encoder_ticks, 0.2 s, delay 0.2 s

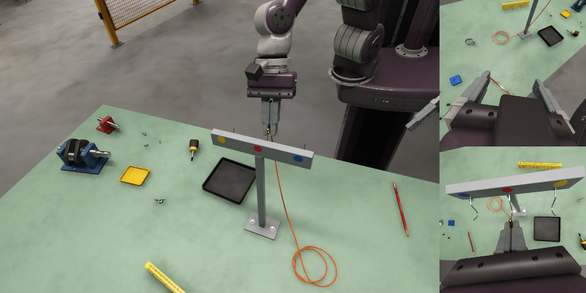R joints 41 16 -12 121 30 37 126, 414 -404 312, 45 1 -89, -12 -99 -7, 5. L joints -25 -3 28 137 -47 -34 18, 333 -43 227, 38 -64 -67, -86 -51 0, 94. Torso joints 762. Camera 874 -365 752, -65 -23 -72, -20 97 -13
2510,2233,1916,3429,2390,2468,3477,5,1759,2014,2367,3606,1509,1660,2252,94,762

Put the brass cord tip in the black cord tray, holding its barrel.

2580,2192,1927,3478,2420,2471,3406,0,1759,2014,2367,3605,1510,1661,2252,94,762
